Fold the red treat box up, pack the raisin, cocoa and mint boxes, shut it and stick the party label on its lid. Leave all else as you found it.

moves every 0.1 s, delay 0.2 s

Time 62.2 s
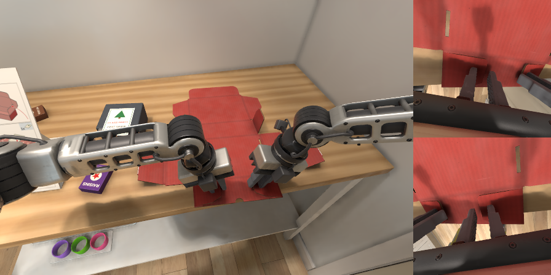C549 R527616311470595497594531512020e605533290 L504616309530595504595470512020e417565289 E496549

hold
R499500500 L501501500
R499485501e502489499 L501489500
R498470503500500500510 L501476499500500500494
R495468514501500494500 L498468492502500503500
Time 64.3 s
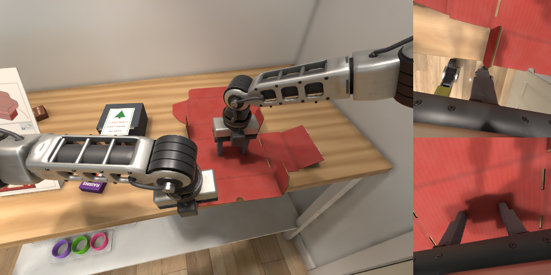C549 R514619339500600500599500512060e572533310 L489611296507599512599491512000e412559291 E496549

L498489518
L497488523
L497489527
L496492529
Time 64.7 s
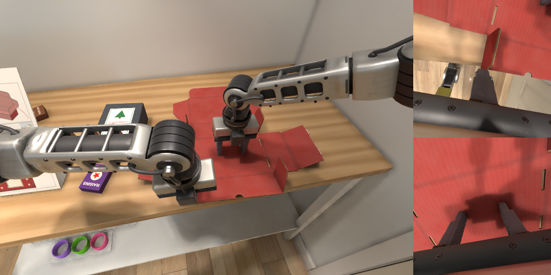C549 R514619340500600501599500512060e571533310 L488607301508599511599491512000e412557292 E496549

L496496531
L495501531
L496507529
L496512525
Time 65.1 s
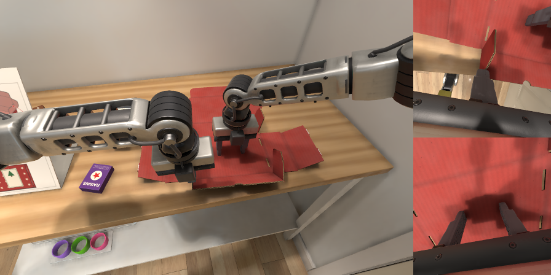C549 R514619340500600501599500512060e571533310 L487602310508599511599491512000e412554293 E496549

L496516520
L498518515
R502515498 L500518510
R502503497e501496500 L500519506
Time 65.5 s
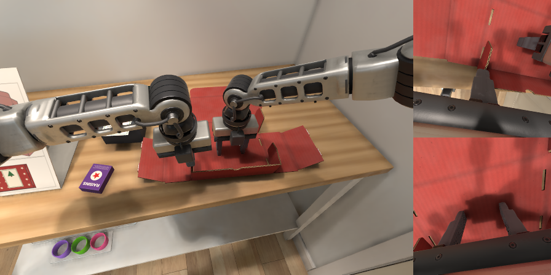C549 R514620340500600501599500512060e571533310 L486603320508599513599490512000e412552294 E496549

R502487496
R502468496
R501456497 L500517497
R502459490
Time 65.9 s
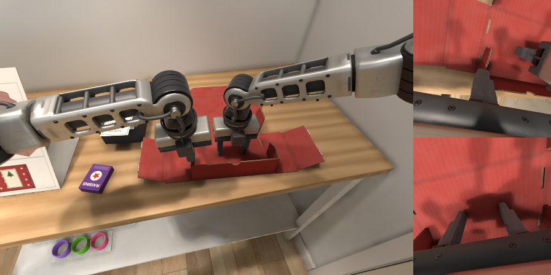C549 R515615338500600500599500512060e574529309 L486603323508599512599490512000e413552294 E496549

R503465481
R504479470
R505493462
R504507466e510495495
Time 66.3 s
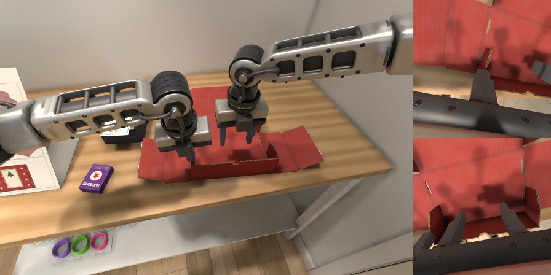C549 R515600333500600501599500512060e578521307 L486603323508599513599491512000e413552294 E496549

R503514477
R502516489
R501514497
R500513500
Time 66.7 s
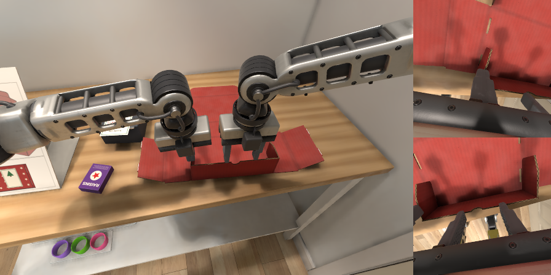C549 R517600319500600501599500512060e583519305 L486603323508599513599491512000e413552294 E496549

R500514501
hold
R500514501
hold
